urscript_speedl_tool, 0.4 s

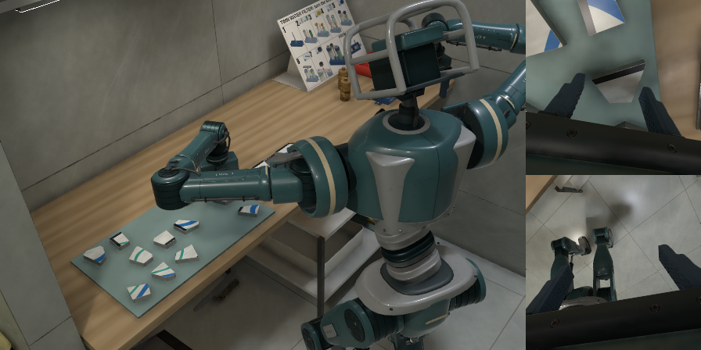R 415 768 1378, 0 100 0, 93 0 37, 110. L -182 995 1279, 0 100 0, 94 0 33, 71. Base. Camera 1033, -3 59 81, 100 6 0

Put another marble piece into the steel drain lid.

speedl(in_tool([0.000, 0.000, 0.000, 0.00, 0.00, 0.00]), a=5) # right
rq_move(0) # right
speedl(in_tool([-0.001, 0.000, 0.024, 0.00, 0.00, -0.01]), a=5) # left
rq_move(91) # left
set_base([0.000, 0.000, 0.000])
